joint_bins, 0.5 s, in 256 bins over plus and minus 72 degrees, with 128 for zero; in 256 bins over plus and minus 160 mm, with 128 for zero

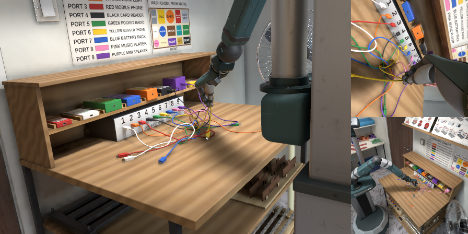R joints -62 50 91 -8 -31, 380 603 876, 38 6 -92, 6 99 9, 0, tips 16 43 126, 24 49 125, 7 49 127. Torso joints 645. Base. Camera -554 8 1117, 75 61 -25, 61 -79 -8

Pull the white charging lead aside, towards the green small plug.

130 133 116 135 128 0 128 128 128 128 128 128 128 128 128 128 128 128 128
